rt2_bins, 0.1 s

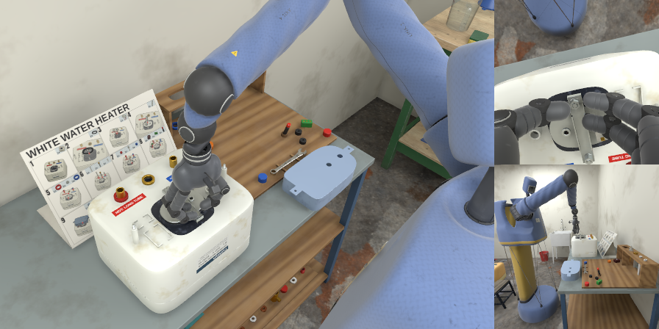R 560 88 250, 1 1 -100, 21 98 1, 14, tips 0 -19 158, 15 17 160, -15 18 160. Base. Camera -12 527 1113, 50 -52 -70, -67 -74 7

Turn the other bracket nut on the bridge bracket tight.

0 130 128 130 127 130 151 235 128 130 127 128 127 128 128 127 127 128 128 128
